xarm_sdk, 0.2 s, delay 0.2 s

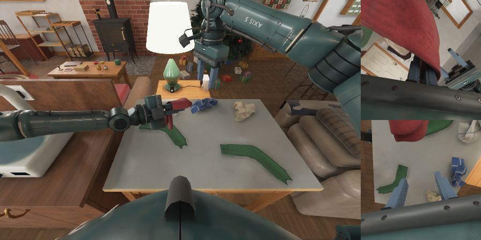R 546 -91 1086, 0 0 -100, 88 47 0, 55. L 487 -1 1013, 42 -90 -11, 49 12 86, 6. Base. Head 0 45. Camera 111 0 1321, 71 0 -71, 0 -100 0
right.set_servo_cartesian([546.3, -91.3, 1086.1, -179.7, 0.0, 118.3])
right.set_gripper_position(424)
left.set_servo_cartesian([487.2, -1.2, 1012.6, 97.3, 29.6, 28.6])
left.set_gripper_position(50)
base.move(0.0, 0.0, 0.0)
head.move(0.0, 45.1)

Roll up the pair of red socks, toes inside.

right.set_servo_cartesian([546.3, -91.2, 1086.4, -179.8, 0.0, 118.4])
left.set_servo_cartesian([480.2, 33.7, 980.3, 114.1, 28.2, 36.1])
left.set_gripper_position(31)
